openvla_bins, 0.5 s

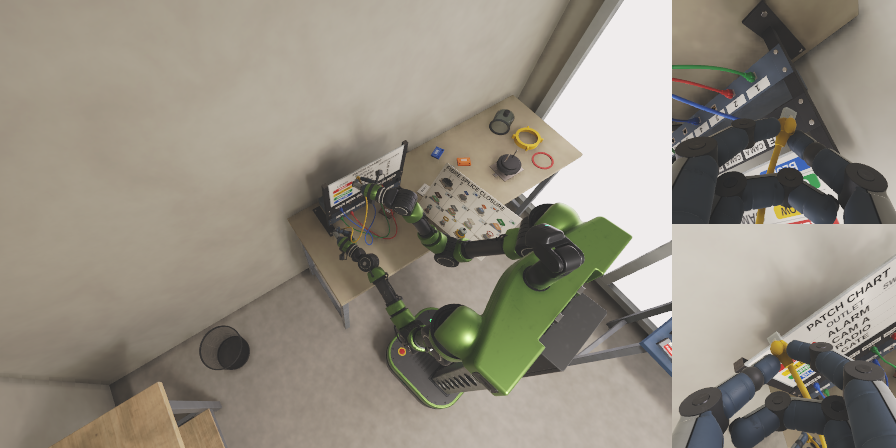R 95 -168 1441, -38 -41 83, 91 1 43, 0, tips 0 -12 146, 12 11 147, -12 -22 98. L 22 27 1666, -23 -53 82, -89 -22 -39, 0, tips 0 12 147, 12 -11 144, -12 22 97. Base. Camera 2552, -5 -44 -89

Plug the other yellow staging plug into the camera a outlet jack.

171 127 163 128 135 112 0 128 128 128 128 128 128 128 128 128 144 114 134 113 96 190 1 128 128 128 128 128 128 128 128 128 128 128 128
